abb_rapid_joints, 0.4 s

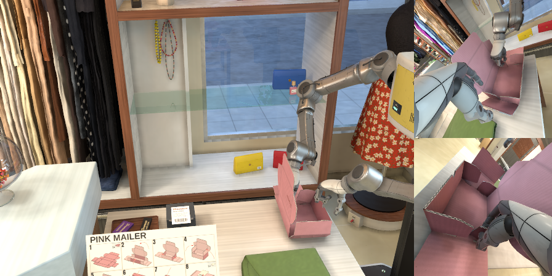R joints 44 49 -94 101 13 -21 35, 518 -116 35, 14 -2 -99, 37 93 4, 0, tips 18 41 121, 20 54 122, 7 49 66, -11 47 60. L joints 44 67 -87 130 11 -33 53, 467 146 190, 8 -9 -99, -59 80 -12, 46, tips 12 -8 134, 17 -94 135, 7 -47 80, -11 -43 72. Torso joints 921. Base. Camera 1057 1336 1118, -11 -89 -45, -99 13 -3
T_ROB_R: MoveAbsJ [43.7,48.5,-94.0,100.8,12.9,-20.7,35.2], vmax, fine, tool0;
T_ROB_R: g_MoveTo 0.0;
T_ROB_R: Set_thumb [18.1,40.7,121.3];
T_ROB_R: Set_index [20.3,54.4,122.0];
T_ROB_R: Set_middle [7.1,49.4,66.2];
T_ROB_R: Set_ring [-10.8,47.1,60.1];
T_ROB_L: MoveAbsJ [43.7,67.1,-87.2,130.2,11.2,-33.1,53.1], vmax, fine, tool0;
T_ROB_L: g_MoveTo 45.8;
T_ROB_L: Set_thumb [11.7,-8.3,133.6];
T_ROB_L: Set_index [16.6,-93.5,135.0];
T_ROB_L: Set_middle [6.7,-47.1,79.9];
T_ROB_L: Set_ring [-11.0,-43.4,71.6];
Set_torso [921.2];
Set_base [0.0,0.0,0.0];

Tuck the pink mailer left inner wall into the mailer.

T_ROB_R: MoveAbsJ [43.3,48.0,-94.1,99.3,13.2,-19.5,34.9], vmax, fine, tool0;
T_ROB_R: Set_thumb [21.1,68.6,107.2];
T_ROB_R: Set_index [25.3,30.6,104.0];
T_ROB_R: Set_middle [7.1,48.7,67.8];
T_ROB_R: Set_ring [-10.8,46.5,60.5];
T_ROB_L: MoveAbsJ [20.1,75.3,-69.1,128.2,-6.1,-24.0,64.3], vmax, fine, tool0;
T_ROB_L: g_MoveTo 46.0;
T_ROB_L: Set_thumb [11.5,-8.5,133.7];
T_ROB_L: Set_index [16.6,-93.7,135.0];
T_ROB_L: Set_middle [6.7,-47.2,79.7];
T_ROB_L: Set_ring [-11.0,-43.2,71.2];
